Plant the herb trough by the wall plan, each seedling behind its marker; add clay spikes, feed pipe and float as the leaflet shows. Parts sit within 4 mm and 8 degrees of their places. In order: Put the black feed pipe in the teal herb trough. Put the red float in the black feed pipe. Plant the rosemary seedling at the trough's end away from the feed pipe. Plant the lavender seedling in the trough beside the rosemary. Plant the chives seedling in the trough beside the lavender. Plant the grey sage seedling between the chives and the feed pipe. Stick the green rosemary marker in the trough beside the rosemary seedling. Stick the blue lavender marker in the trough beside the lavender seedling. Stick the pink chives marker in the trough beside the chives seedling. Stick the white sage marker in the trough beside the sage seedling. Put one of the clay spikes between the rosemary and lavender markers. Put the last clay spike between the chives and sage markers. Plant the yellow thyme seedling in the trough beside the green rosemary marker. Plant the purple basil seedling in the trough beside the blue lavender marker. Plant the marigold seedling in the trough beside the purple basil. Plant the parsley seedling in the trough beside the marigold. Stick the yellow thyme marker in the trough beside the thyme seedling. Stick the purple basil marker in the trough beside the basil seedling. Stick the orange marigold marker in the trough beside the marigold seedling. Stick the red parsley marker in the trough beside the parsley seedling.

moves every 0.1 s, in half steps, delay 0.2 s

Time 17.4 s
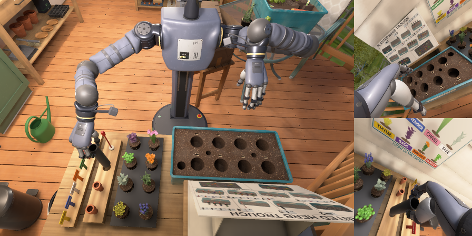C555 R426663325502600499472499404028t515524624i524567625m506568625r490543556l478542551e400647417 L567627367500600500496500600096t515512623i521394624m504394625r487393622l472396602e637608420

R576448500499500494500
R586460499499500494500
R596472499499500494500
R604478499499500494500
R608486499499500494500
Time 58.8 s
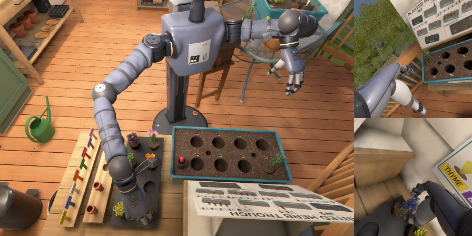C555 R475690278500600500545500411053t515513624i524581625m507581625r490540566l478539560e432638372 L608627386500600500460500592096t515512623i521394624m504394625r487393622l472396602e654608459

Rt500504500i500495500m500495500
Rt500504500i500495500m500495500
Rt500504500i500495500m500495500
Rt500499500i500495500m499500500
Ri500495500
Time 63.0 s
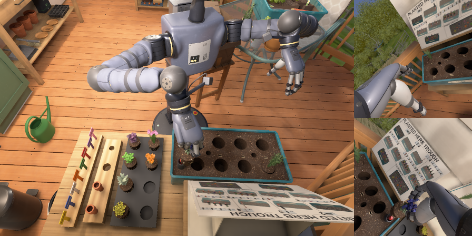C555 R515633317500600500545500411033t514521624i524566625m506572625r490543555l478542550e438614370 L608627386500600500460500592096t515512623i521394624m504394625r487393622l472396602e654608459

R602500519
R603500512
R604500506
R605500500
R602502493
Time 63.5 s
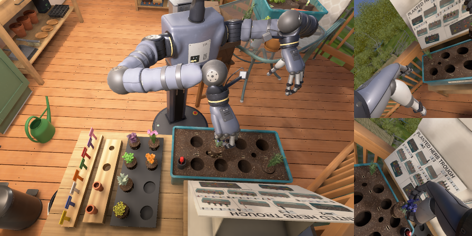C555 R546633325500600501545500411033t514521624i524566625m506572625r490543555l478542550e459609363 L608627386500600500460500592096t515512623i521394624m504394625r487393622l472396602e654608459

R595504490e593490502
R582514490e578496506
R566530490t503520496
R550552489
R536568491
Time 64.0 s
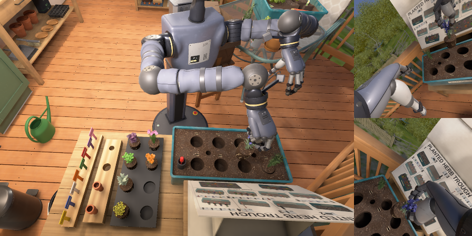C555 R573634323500600501545501411033t514521624i524566625m506572625r490543555l478542550e485607362 L608627386500600500460500592096t515512623i521394624m504394625r487393622l472396602e654608459

R521572495
R508562499
R502546500
R500530500e496510497
R500516500
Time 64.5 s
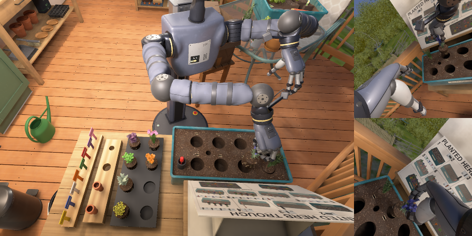C555 R582651321500600501545500411033t515521625i524566625m506572625r490543555l478542550e492616361 L608627386500600500460500592096t515512623i521394624m504394625r487393622l472396602e654608459

R500506502
hold
hold
hold
hold
R502506500
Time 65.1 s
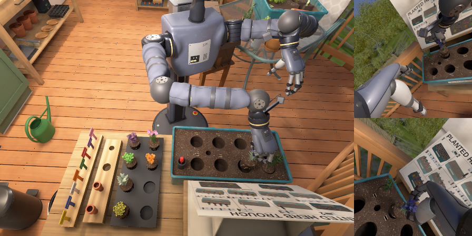C555 R582656321500600500545500411033t515521625i524566625m506572625r490543555l478542550e492617361 L608627386500600500460500592096t515512623i521394624m504394625r487393622l472396602e654608459

R502514498500500502500
R502520498
R502526500498500502500
R500538500
R500546500
R500548500
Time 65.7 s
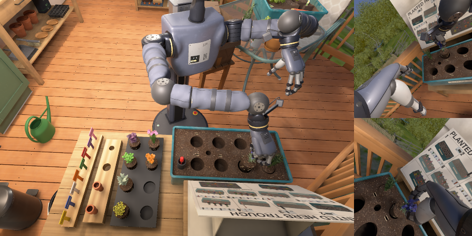C555 R582660321499600500545500411033t515521625i524566625m506572625r490543555l478542550e492620361 L608627386500600500460500592096t515512623i521394624m504394625r487393622l472396602e654608459

R500542500
R500532500
R500520500e498506500
R498508502e498498500
Re498498500
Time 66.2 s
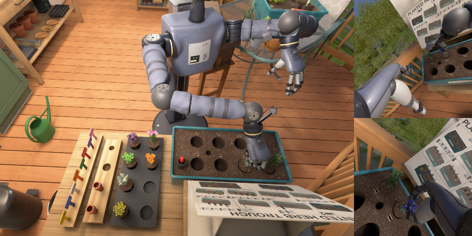C555 R582672321499600499545500411033t515521625i524566625m506572625r490543555l478542550e492626360 L608627386500600500460500592096t515512623i521394624m504394625r487393622l472396602e654608459

hold
hold
Rt501510498i499494499m500495499
R500504502t501500500i500499500m500499500
Rt500498500i500501500m500501500
Rt500498500i500503500m500503500
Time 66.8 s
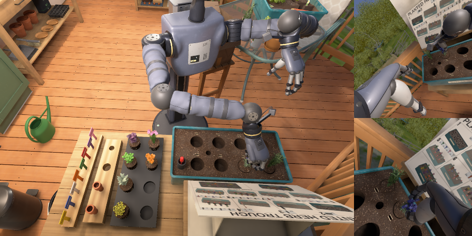C555 R582673321499600499545500411034t515520624i524566626m506572625r490543555l478542550e492625360 L608627386500600500460500592096t515512623i521394624m504394625r487393622l472396602e654608459

Rt500497500i500504500m500504500
R500502500t500493500i500513500m500508500r500499502l500499501
Rt500495500i499512500m500507500r501496504l501497503
Rt500498500i499508500r500499505l500498504
Rm501500500r500499503l501499506
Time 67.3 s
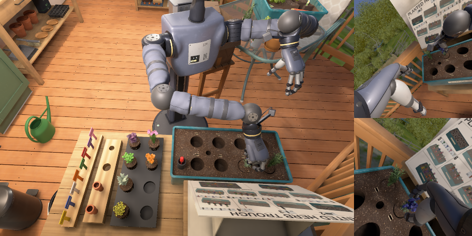C555 R582673321499600499545500411048t515514625i525575626m506579626r490542556l478541551e492626360 L608627386500600500460500592096t515512623i521394624m504394625r487393622l472396602e654608459

Rr500500506l501500505
R500494500
R500484500r500500504l500500502
R500470500r500500502
R500454500l500500501
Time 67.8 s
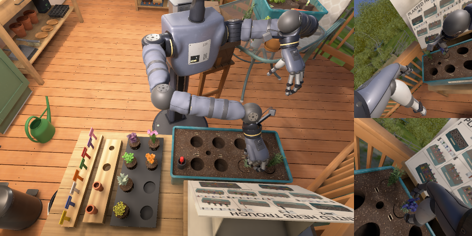C555 R582672321499600499545500411052t515514625i524580626m507580626r490540564l479540558e492625360 L608627386500600500460500592096t515512623i521394624m504394625r487393622l472396602e654608459

R500446500
R500448502
R500460502
R500474500
R500486500
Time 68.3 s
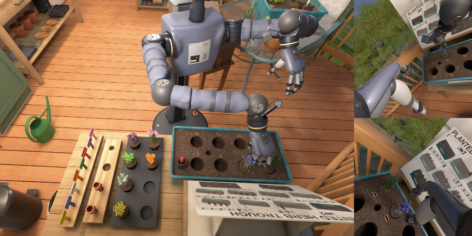C555 R582660321499600499545500411052t515514625i524580626m507580626r490540566l479540559e492620361 L608627386500600500460500592096t515512623i521394624m504394625r487393622l472396602e654608459

hold
hold
hold
B499500496
B497500484
B495500467
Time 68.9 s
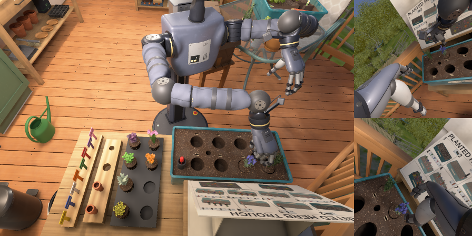C555 R582657321499600499545500411052t515514625i524580626m507580626r490540566l479540559e493619361 L608627386500600500460500592096t515512623i521394624m504394625r487393622l472396602e654608459

R492498497 L494498499 B493500451
R490498497 B490501440
B489501434
L496498502 B489501435
L500500502 B490501440
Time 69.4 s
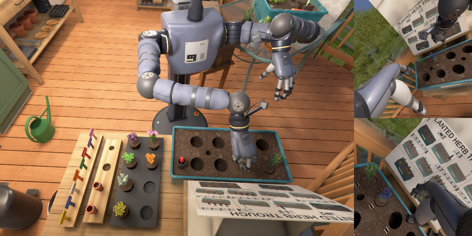C555 R559658317499600500532500405052t515514625i524580626m507580626r490540566l479540559e475619369 L593627377500600500473500596096t515512623i521394624m504394625r487393622l472396602e649608444

B492500449
B494500462
L504500499 B496500478
R504500499
R506500501
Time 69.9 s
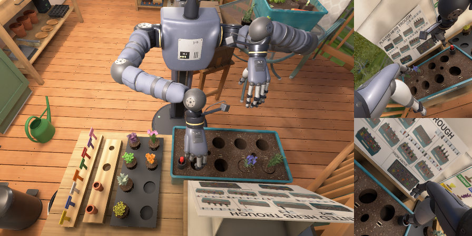C555 R522657318499600500512500401052t515514625i524580626m507580626r490540566l479540559e452619385 L568627369500600500494500600096t515512623i521394624m504394625r487393622l472396602e637608423

hold
L502500500
hold
hold
hold
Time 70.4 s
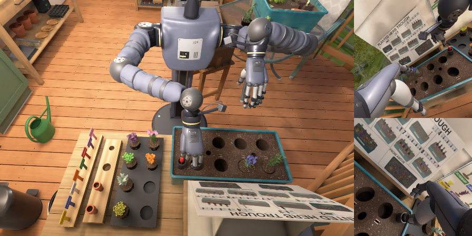C555 R521658318499600500511500401052t515514625i524580626m507580626r490540566l479540559e451619387 L568627369500600500495500600096t515512623i521394624m504394625r487393622l472396602e637608422

hold
R497492503
R490484510
R474488524500502500500
R457500540500504500500
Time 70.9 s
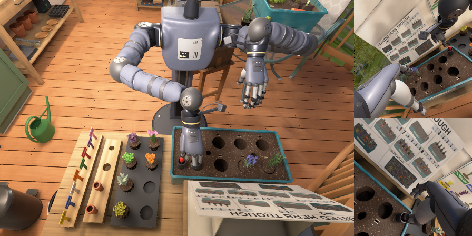C555 R520657318499600500510500401052t515514625i524580626m507580626r490540566l479540559e450619387 L568627369500600500495500600096t515512623i521394624m504394625r487393622l472396602e637608422

R439516552500506500500
R429528562502506500500
R424534567502508500500e413510533
R424536567502508500500
R425538569502508500500
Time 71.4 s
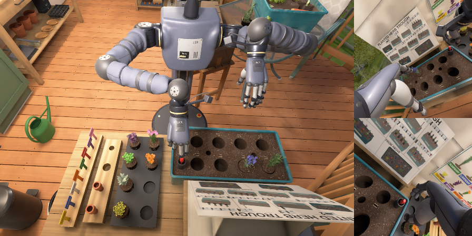C555 R508659329499600499507499400051t515514625i524580626m507580626r490540566l479540559e434620391 L568627369500600500495500600096t515512623i521394624m504394625r487393622l472396602e637608422

R427538569502508500500
R431534562502506500500
R438530554502506500500
R450526545
R463520537502502502500
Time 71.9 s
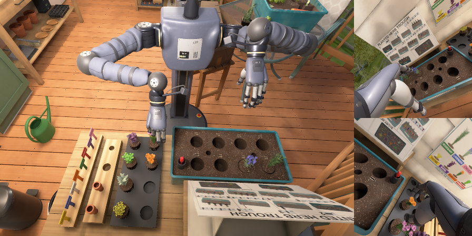C555 R488668348500600499499499400051t515514625i524580626m507580626r490540566l479540559e412624403 L567627369500600500495500600096t515512623i521394624m504394625r487393622l472396602e637608422

R474512524
R483508514500502500500
hold
R498502502
hold
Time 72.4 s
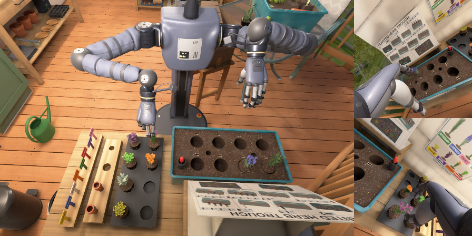C555 R479673356500600500497500400051t515514625i524580626m507580626r490540566l479540559e403627411 L567627369500600500495500600096t515512623i521394624m504394625r487393622l472396602e637608422

hold
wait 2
R500508500t500499500i500501500m500501500
R500520500e500502500
R498538500e502510500
R498550498500498500500e500518500
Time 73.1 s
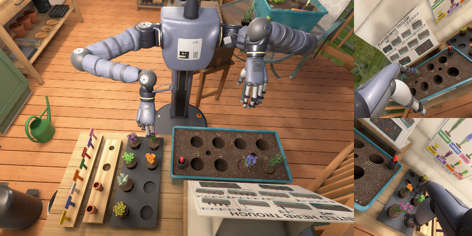C555 R478674357500600500496500400052t515513625i524580626m507581626r490540566l479540559e403628411 L567627369500600500495500600096t515512623i521394624m504394625r487393622l472396602e637608422

R500552500
R500544500500500500500
R500532500
R500520500
hold
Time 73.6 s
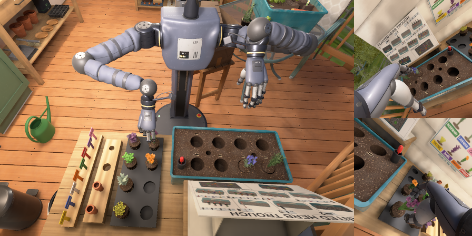C555 R478687356500600500497500400053t515513625i524581626m507581626r490540566l479540559e403632411 L567627369500600500495500600096t515512623i521394624m504394625r487393622l472396602e637608422

hold
hold
Rt500505500i500495500m500495500
hold
Rt500505500i500495500m500495500
Rt500505500i500494500m500495500
